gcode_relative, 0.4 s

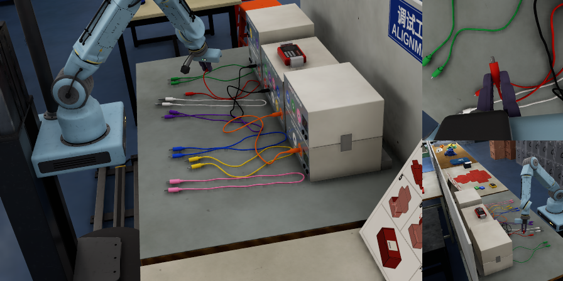R 504 232 93, 21 34 -92, 84 -54 -1, 11. Base. Camera 380 -1637 889, 5 86 -51, 99 -13 -11

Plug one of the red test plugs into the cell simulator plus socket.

G91 G1 X31.9 Y-4.7 Z-9.5 A0.0 B-0.1 C-28.0 S0.0
